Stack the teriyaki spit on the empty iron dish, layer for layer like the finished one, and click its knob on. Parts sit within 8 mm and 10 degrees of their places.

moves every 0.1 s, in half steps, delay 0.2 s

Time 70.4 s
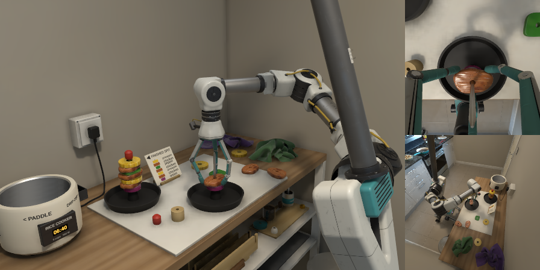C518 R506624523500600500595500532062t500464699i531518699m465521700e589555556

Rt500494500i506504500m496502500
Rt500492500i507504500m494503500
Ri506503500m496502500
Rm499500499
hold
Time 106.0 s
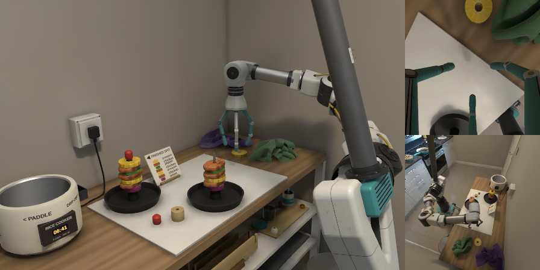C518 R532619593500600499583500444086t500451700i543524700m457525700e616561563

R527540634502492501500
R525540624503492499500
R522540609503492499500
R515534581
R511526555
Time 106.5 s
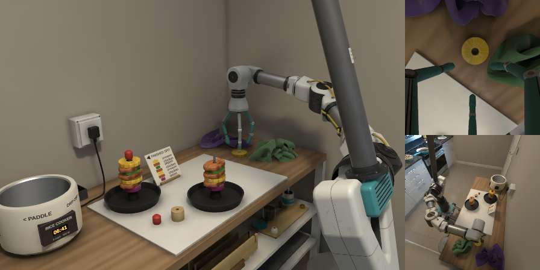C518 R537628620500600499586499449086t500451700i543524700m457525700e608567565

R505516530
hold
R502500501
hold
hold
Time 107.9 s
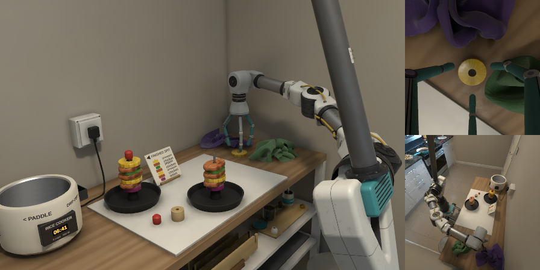C518 R539633630500600500587500451086t500451700i543524700m457525700e601572565

R501534494t500505500
R501522494t500501500i499499500m501499500
Rt500506499i493496499m507496499
Rt500501500i498499500m502499500
Rt500504499i495497499m505497499
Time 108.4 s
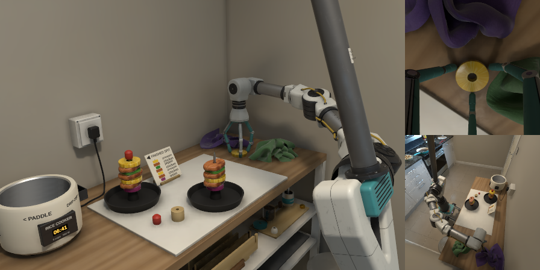C518 R539641629500600500587500451077t500455700i539522700m461522700e603574566

Rt500508499i490494498m509495499
R500494496t500510499i489494498m511494499
R500484496t500509499i489494498
R499470493
R496450478m510494498
R489432454
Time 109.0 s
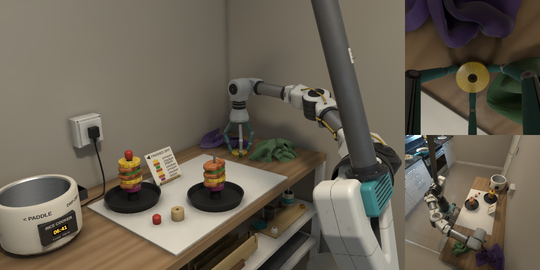C518 R538641629500600500587500451066t500461699i534520699m466520699e603574566

R480426423
R471428396
R468434377
R465438369
R466440367
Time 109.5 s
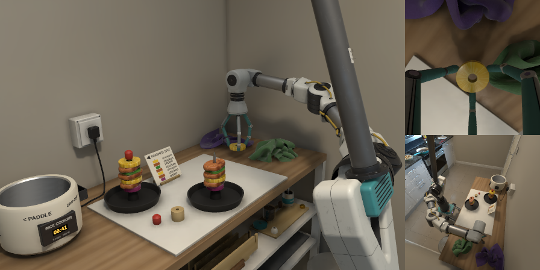C518 R535629618500600500587500451065t500461699i534520699m466519699e607568565

R464440366e510470489
R463440368e504466487
R463440368
R464438366
R464440366
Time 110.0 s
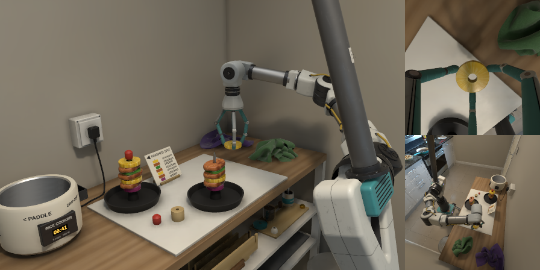C518 R528618593500600501587500451065t500461699i534520699m467519699e612561563

R464440366
R463440368
R463440368e466462479
R463440368e465460476
R464440366e461456471
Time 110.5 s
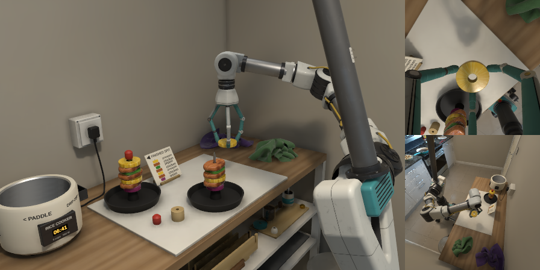C518 R521607567500600500587500451065t500461699i534520699m467519699e609554560

R464442366
R462448365
R462458365
R465474369
R469488379
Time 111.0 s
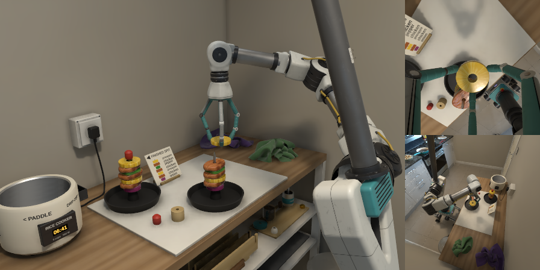C518 R514596542500600500587500451065t500461699i534520699m467519699e601545554

R476498405e463484479
R482500433e475486483
R490500462e487494491
R496498480
hold
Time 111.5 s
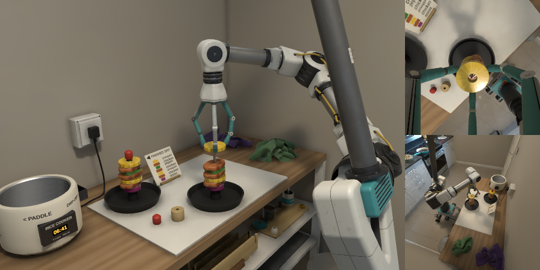C518 R508594522500600500587500451065t500461699i534520699m467519699e592540548

hold
hold
R502508496
R501522498
R501540498
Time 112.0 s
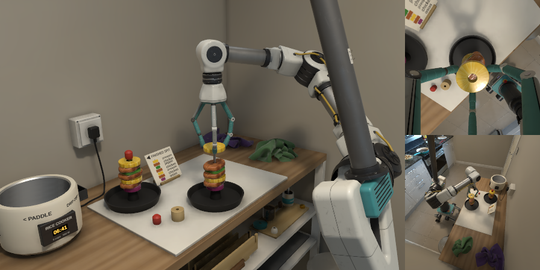C518 R508594521500600500587500451065t500461699i534520699m467519699e591539548

R501550498
R499550497
R499542497t500505499i492496499m508496498
R499526497t500502500i497499500m503499500
R502514496t500499500i501500500m499500500
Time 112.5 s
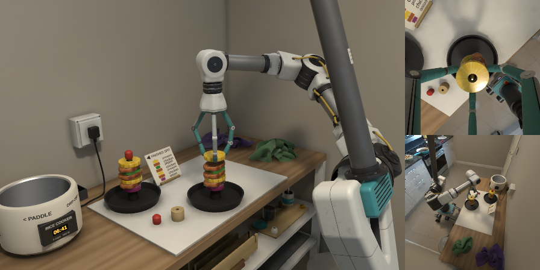C518 R508603521500600500587500451065t500461699i534520699m467519699e592542550

R502504496t500499500i501500500m499500500
Rt500498500i502501500m498501500
Rt500498500i502501500m498501500
Rt500494500i505503500m495503500
Rt500494500m495503500
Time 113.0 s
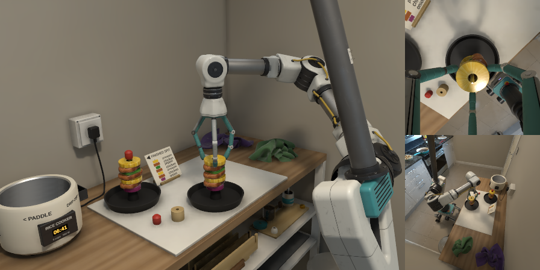C518 R508605521500600500587500451070t500459699i536521699m465521699e592544551

hold
Rm498501500
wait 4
R501498498
hold
hold
R501488498
R498478495
R492464480
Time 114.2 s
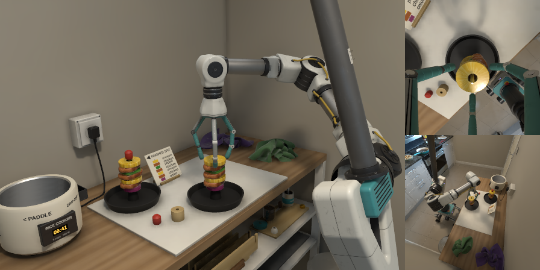C518 R508605521500600500587500451081t500453699i541523699m459524699e592544551

R483456458
R467464428500498500500e454474466
R452480404500496500500t500503500i498499500m502499500e436474457
R433510402500492500500t500508500i493496500m507496500
R418538410502488501500t500512500i490494500m510494500
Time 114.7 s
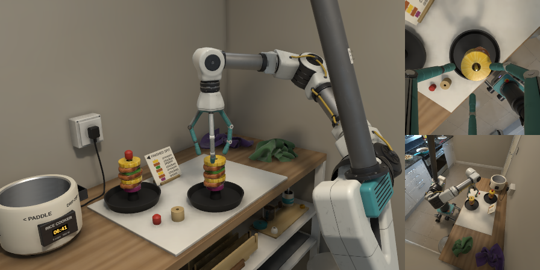C518 R505599515500600500587500451081t500453699i541523699m459524699e588541548

R409562428500486500500t500511500i490494500m510494500
R402574440500484500500t500505500i496497500m505497500
R402580449499482502500t500504500i494497499m506497499
R402582451499482502500t500501500i498499500m502499500
R402582451499482502500t500504500i496498500m504498500
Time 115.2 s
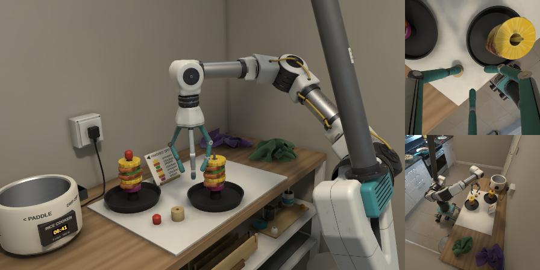C518 R489608500501600500591499458056t500466699i530517699m470517699e571541539

R403580452501484503500t500502500
R409576454501484503500t500506499i492496498m508495498e415546451
R419566460501486503500t500499500i500500501m500500501
R437550469t500503499i496497499m504497499
R458534477t500499501i503501501m497502501
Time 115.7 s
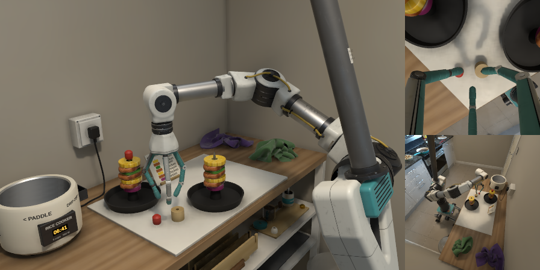C518 R470624491501600500595499469041t500472698i523513698m478513698e552550530

R476518486
R490508493
hold
hold
hold
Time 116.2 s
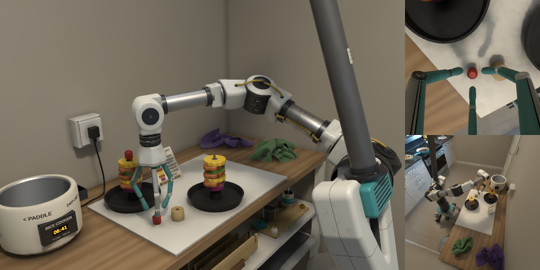C518 R463630488500600500596500472045t500471699i525514699m475515699e545554525

hold
R500504496
R500510496
R500522496
R502530496t500502500i498499500m502499500
R503530495t500505500i496498500m504498500
R503524495
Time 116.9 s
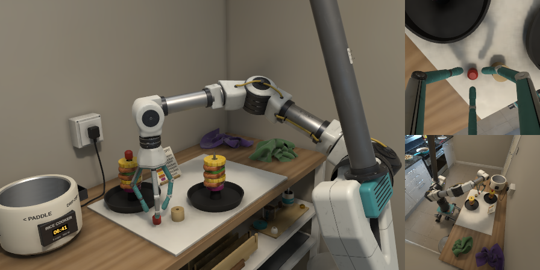C518 R463632487500600500596500472045t500471699i525514699m475515699e544555525

R502516496t500505500i496498500m504498500
Rt500504500i496498500m504498500
Rt500504499i495497499m505497499
Rt500513496i483491495m517490495
Rt500504500i498499500m502498500
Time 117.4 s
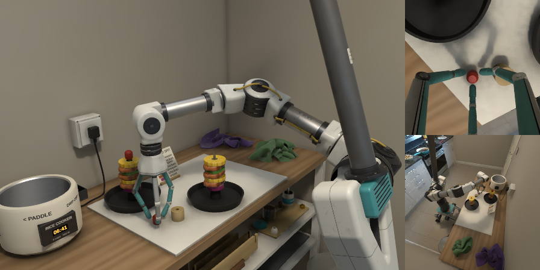C518 R463636487500600500596500472034t500477699i520512699m480512699e544557526

Rt500499501i500500501m500500501
Rt500513496i482490493m518489493
Rt500528488i464479481m536479481
Rt500536483i456475474m544474473
R500496496t500534484m543475474
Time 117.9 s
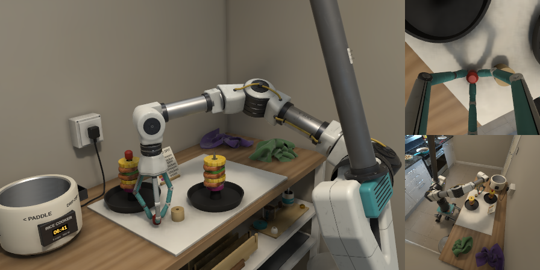C518 R463637487500600500596500472022t500482699i514508699m486509699e544557526

R500486496i457474474m543474474
R503472499t500531486
R511448505
R522426513
R544410529
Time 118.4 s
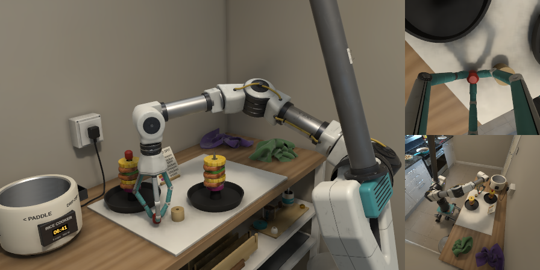C518 R463636487500600500596500472018t500485697i513509698m487509698e544557526

R562402542
R576400554
R581400558
R582400559
R583402557e581460536
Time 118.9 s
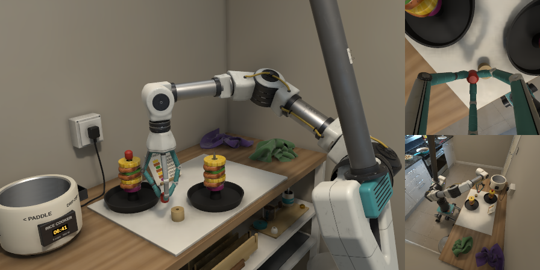C518 R471620493499600500596501472018t500485697i514508698m487509698e553549531

R583400557
R585402558
R591414563
R596430568
R596456568
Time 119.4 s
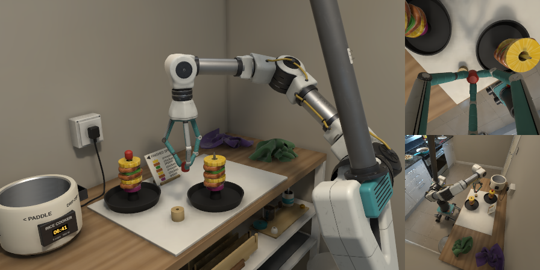C518 R485603504499600500596501472018t500485697i514508698m487509698e570541538

R589476563t500531487i456475474m543473474e586506543
R572492549e568508534
R552498535
R530500517
R514500507
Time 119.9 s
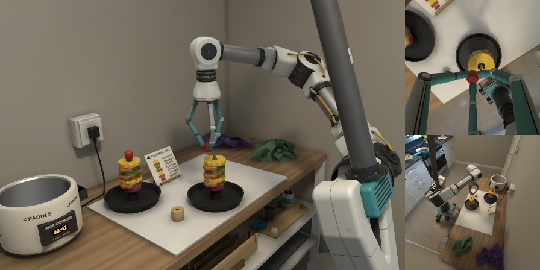C518 R504592519499600500596501472018t500485697i513508698m487509698e587540547

hold
R501498498501500498500
hold
hold
R499504497
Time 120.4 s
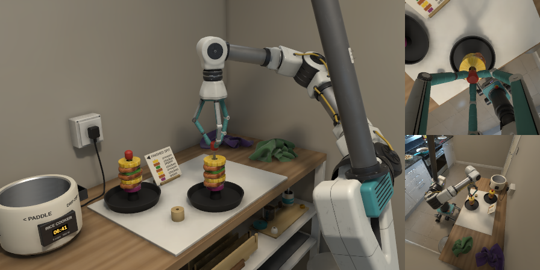C518 R508592521500600500596500472018t500485697i513508698m487509698e591540548

R497512496
R497520496
R499524497
R501524498
R501522498
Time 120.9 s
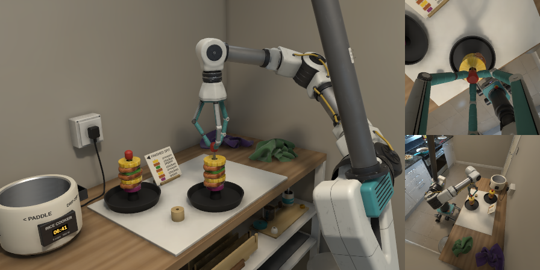C518 R508594521500600500596500472018t500485697i513508698m487509698e590541548

R499520497
R500520496
R500518496
R500520496
R499524497
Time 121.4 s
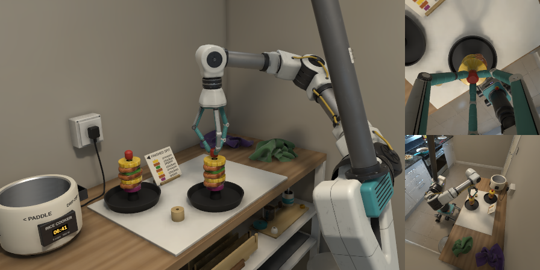C518 R508598521500600500596500472018t500485697i513509698m487509698e591543550

R499528497
Rt500533485i458475475m542474475
hold
R498524499
hold
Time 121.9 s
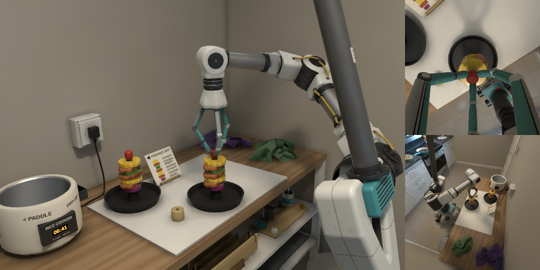C518 R508599521499600500596501472018t500485697i513508697m487508697e591543550

hold
R498518499
R498510499
R499502497
R499492497
R501486498
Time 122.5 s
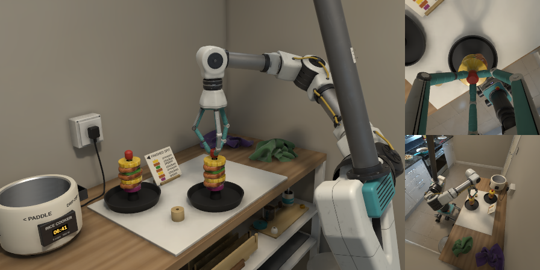C518 R508599521500600500596500472018t500485696i513508697m487509697e590543550

R502482496
R502482496
hold
hold
hold
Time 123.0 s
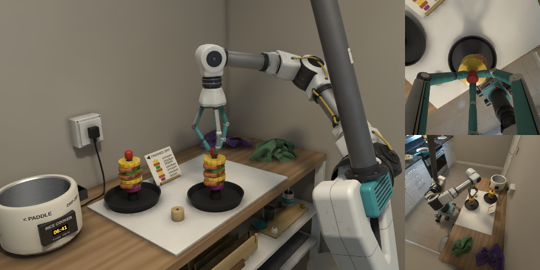C518 R508597521500600500596500472018t500485696i513508697m487508698e590543550

hold
R500498496
R500500496t500525490i467481483m533480483
Rt500509497i488493496m512493496
Rt500499500i501500500m499500500
Rt500499500i501500500m499501500
Rt500499500i501501500m499501500
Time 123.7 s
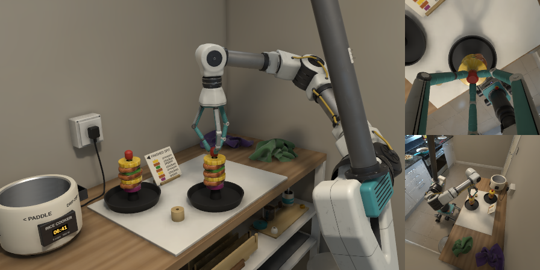C518 R508597521500600500596500472019t500484696i514508697m487509698e590543550

Rt500498500i501501500m499501500
Rt500494500i505503500m494503500
Rt500489502i510506501m490505501
Ri509505501m490505501
Rt500493502
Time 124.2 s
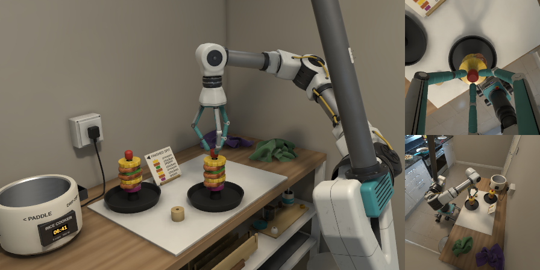C518 R508597521500600500596500472031t500478697i519511698m482512698e590542550

hold
Ri501501500
Rm499500500
R501488498
R501476498t500499500e503492495
R505450498e506480487
R516430499
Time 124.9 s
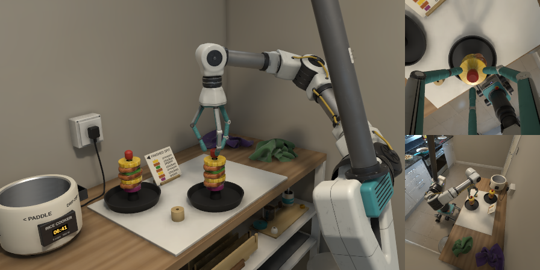C518 R508597521500600500596500472049t500469699i527516699m473516699e590543550

R545420504
R573422510
R591432514
R591444514
R573458510
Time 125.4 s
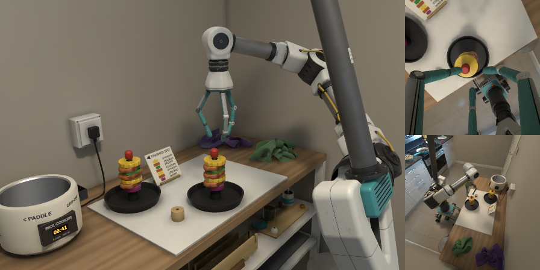C518 R515584523500600500596500472050t500468699i527516699m473516699e595538548

R551470505
R530482502
hold
hold
hold
